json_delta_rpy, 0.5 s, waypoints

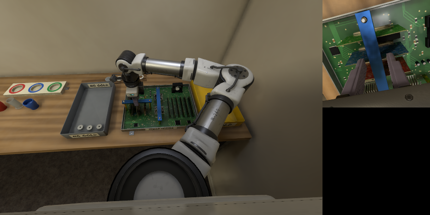R 650 107 911, 0 0 -100, 100 2 0, 35. Base. Head -2 54. Camera 243 -3 1410, 58 -2 -81, -4 -100 0

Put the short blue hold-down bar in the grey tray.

{"arm": {"position": {"x": 0.1, "y": -0.1, "z": 3.6}, "rotation": {"roll": 0.0, "pitch": 0.0, "yaw": 0.4}, "grip": 0.00}, "base": {"forward": -0.3, "left": 0.0, "turn_left": 0.0}}
